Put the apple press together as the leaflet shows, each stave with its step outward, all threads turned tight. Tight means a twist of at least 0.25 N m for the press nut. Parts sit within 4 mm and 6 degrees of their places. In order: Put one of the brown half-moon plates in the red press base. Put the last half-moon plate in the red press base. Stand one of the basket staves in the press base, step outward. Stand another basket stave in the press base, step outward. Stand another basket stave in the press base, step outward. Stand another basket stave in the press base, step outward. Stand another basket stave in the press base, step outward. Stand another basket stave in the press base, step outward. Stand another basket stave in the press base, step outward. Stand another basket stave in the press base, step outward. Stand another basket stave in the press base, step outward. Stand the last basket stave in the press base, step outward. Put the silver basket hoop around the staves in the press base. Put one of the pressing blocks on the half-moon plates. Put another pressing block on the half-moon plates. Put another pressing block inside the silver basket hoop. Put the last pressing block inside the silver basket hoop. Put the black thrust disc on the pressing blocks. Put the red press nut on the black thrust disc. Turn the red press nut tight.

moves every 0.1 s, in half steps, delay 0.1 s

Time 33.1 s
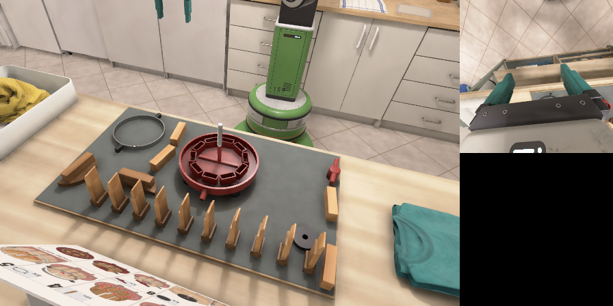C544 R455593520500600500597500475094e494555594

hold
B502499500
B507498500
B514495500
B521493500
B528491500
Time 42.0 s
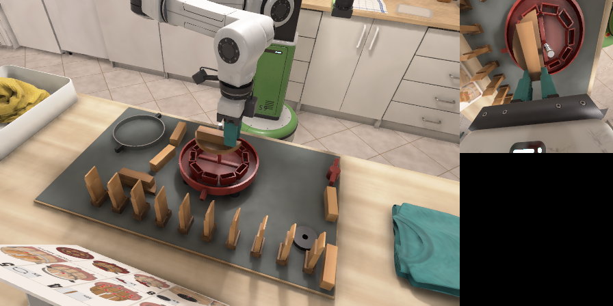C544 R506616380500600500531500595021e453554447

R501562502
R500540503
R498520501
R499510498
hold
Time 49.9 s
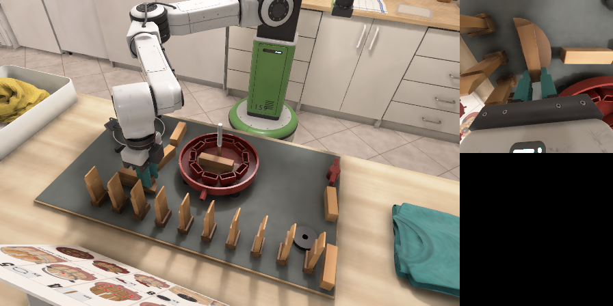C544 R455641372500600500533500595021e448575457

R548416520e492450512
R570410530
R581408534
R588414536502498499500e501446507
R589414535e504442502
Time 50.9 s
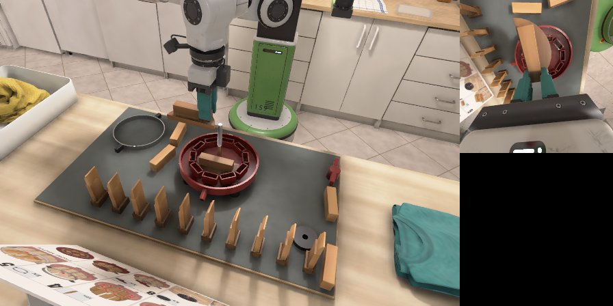C544 R494597388500600500531500595021e449549461

R592452535502498499500e520452480
R564518527502498499500e509494482
R532584513e494540484
R511620504e487568487
R504624502e488574489
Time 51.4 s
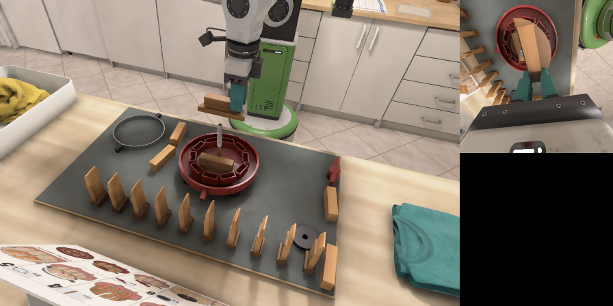C544 R509601394500600500530500595021e451544457

R501614502e491570492
R500596500e493558495
R500570500
R500544500
R500524500
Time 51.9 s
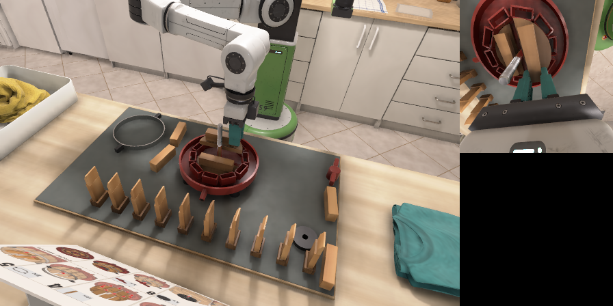C544 R510626394500600500530500595021e449560455

R500512500
hold
R500500500
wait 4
R500502497
R499504496
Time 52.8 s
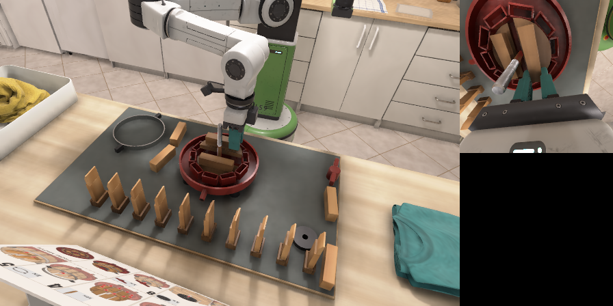C544 R510629394500600500530500595021e449563455

R500508497
R500508500
R500510500
R500510500
R500510500
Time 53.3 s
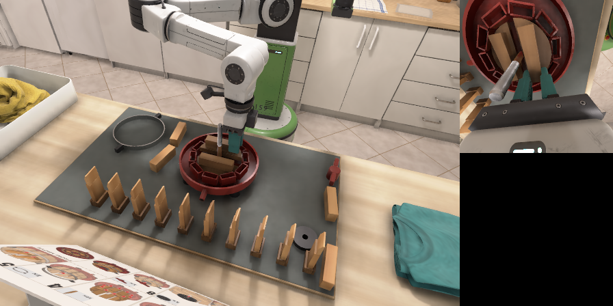C544 R510632393500600500530500595021e449565454

R500510500
R500510500
R500510500
R500510500
R500510500
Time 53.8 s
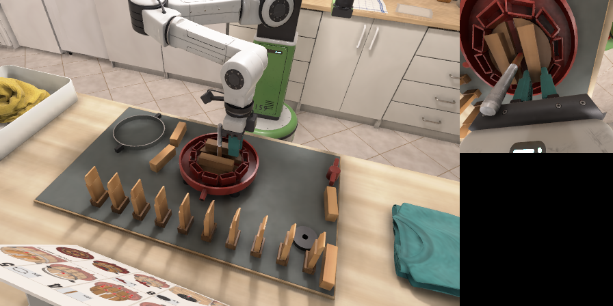C544 R510634393500600500530500595021e449567454

R500508500
R500506503
hold
hold
hold
R500498500
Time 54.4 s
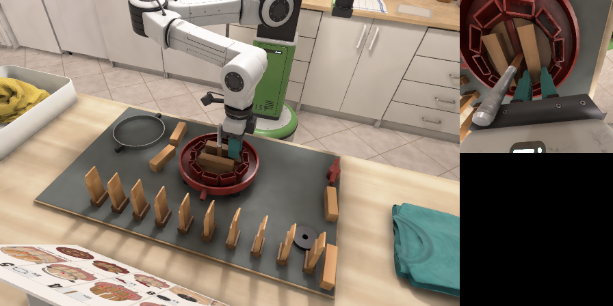C544 R510636393500600500530500595021e449568454

hold
hold
hold
R500500500500500500510
R500500500500500500508
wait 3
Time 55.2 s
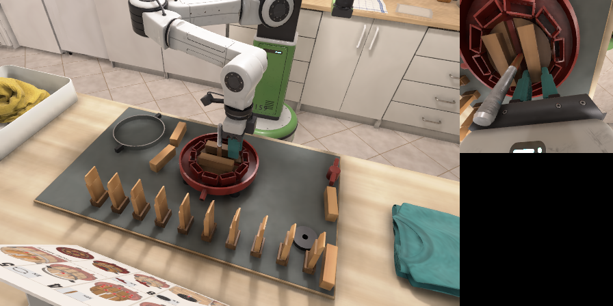C544 R510636393500600500530500595028e449568454

hold
hold
R500488500
R502472499500498500495
R508446488500490500500
R518424469500480500500
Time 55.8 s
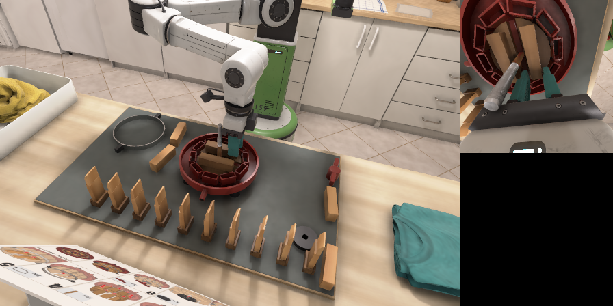C544 R510632393500600500529500596029e449566454

R532426442500464500500
R547442416500448500500
R555456401500440500500e560476403
R557462397500436500500e567478405
R557466397500436500500
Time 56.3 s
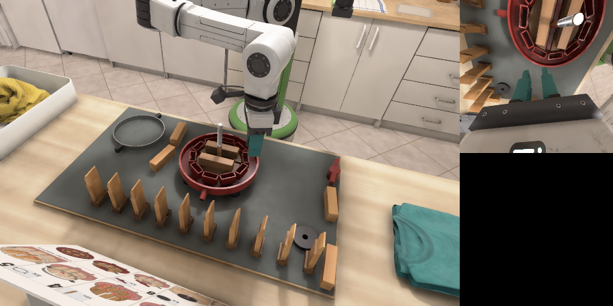C544 R521616374500600500488500599024e458558438

R557468397498436501500
R559468396498436501500
R558468394497434500500
R558468394497434500500e597490429
R556468396498436501500e607488434
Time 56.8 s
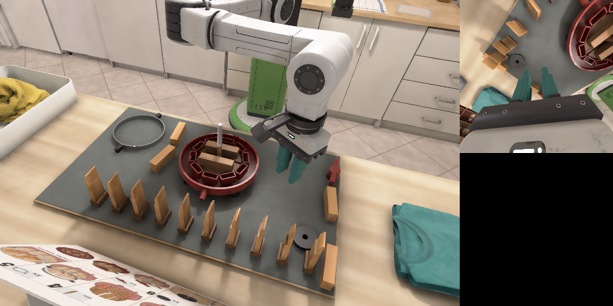C544 R536607346500600500435500576024e480556415

R556476396498436501500e618494438
R554494397499436498500e627504443
R541536421497450500500
R524582454498470501500
R506602479498488501500
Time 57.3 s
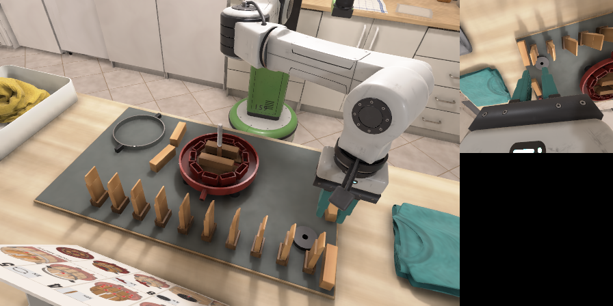C544 R549608323500600501406500533024e510556400

R502594493
R500566500e492534499
R500544500e496516501
R497522500
R500512500
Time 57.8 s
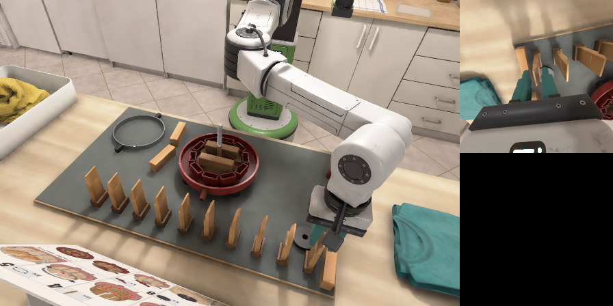C544 R550627321500600500405500531024e512568399

R500504500
R500502500
hold
hold
R500498500500500500476
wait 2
R500500503
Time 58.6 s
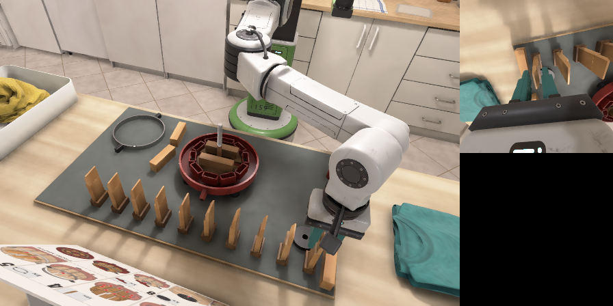C544 R550628321500600500405500531024e512568398

hold
hold
R500498500
R500486500
R500468500
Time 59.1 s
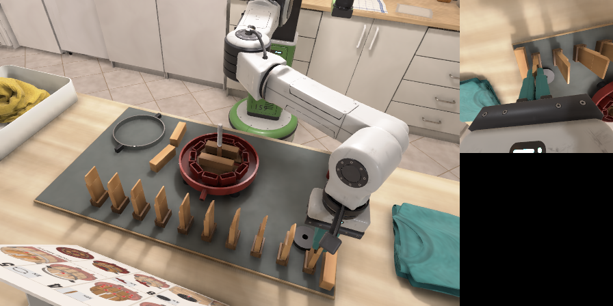C544 R550628321500600500405500531007e512568399

R500438500
R500410500
R498388504e504436505
R496382508500504500500
R481400534500518500500
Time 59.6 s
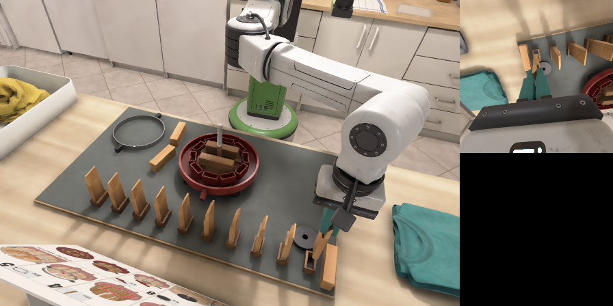C544 R550610321500600500405500531007e512559399

R463434568502536499500
R445474596504548499500e382480549
R441502607506554498500e378490560
R441516610507556496500e383498569
R442520611508558494500e391504573
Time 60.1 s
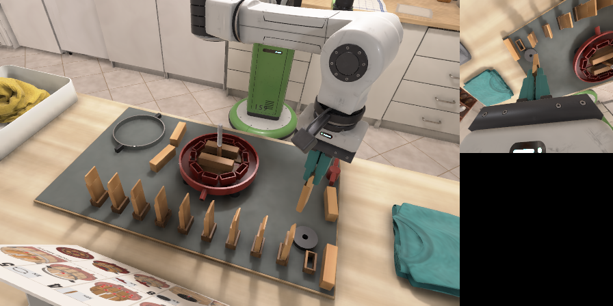C544 R540596339501600501419500559007e491550409

R444520610506558492500e398504581
R442520611505556493500e404506588
R441520610505556493500e409504600
R442520609505556493500e419504602
R442520609503558495500e427504609
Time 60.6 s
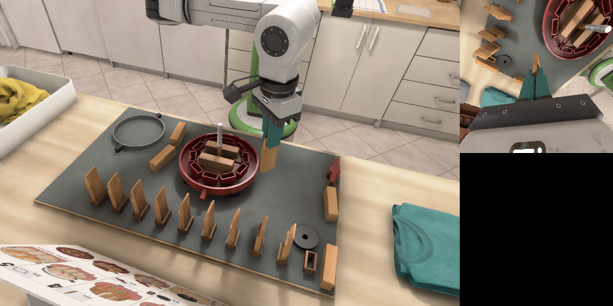C544 R525601367507600503459501591007e465550431

R442520609502558496500e433502619
R442520609502556499500e442500624
R441520607502556499500e453498628
R448524593502550499500
R458528577502540499500
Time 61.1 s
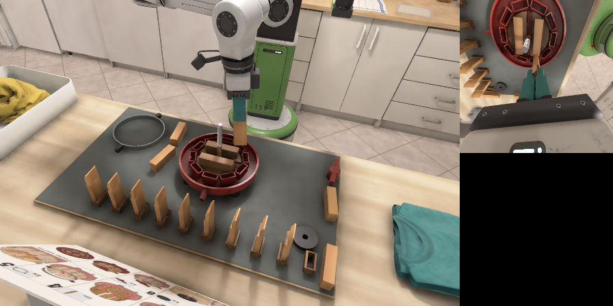C544 R509606395510599499509500600007e448551462

R474528550502526499500
R486524527500514500500
R495518509
R498510504
R498504501
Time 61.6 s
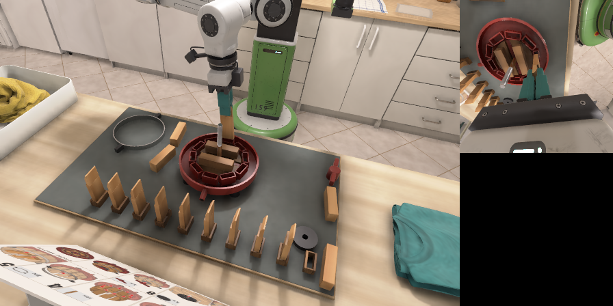C544 R503612407510599497530500595007e444554477

R500502500
hold
hold
hold
R500502500
R500506500500502500500
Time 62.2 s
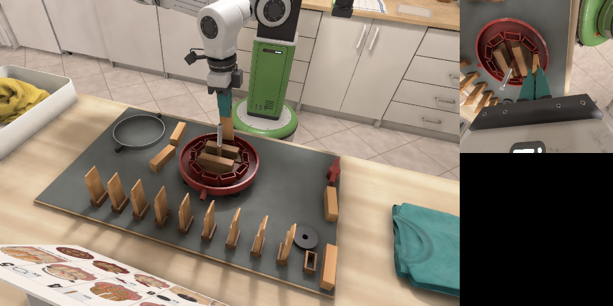C544 R503613407510599497530500595007e444555477

R498508501
R494506502
R494504502501500502500
R498506501503500503500
R502508499502500506500
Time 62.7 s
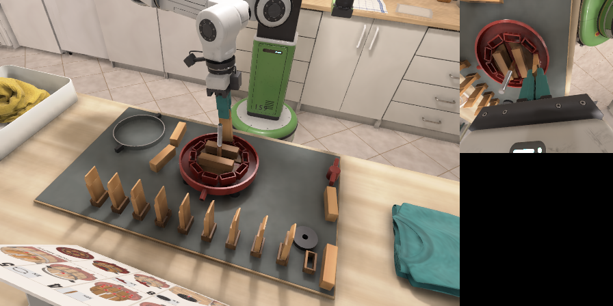C544 R502615407510599497530500595007e444556478

R504508499502500509500
R506506498503500510500
R506508498502500509500
R504508499504498507500
R504508499502500506500
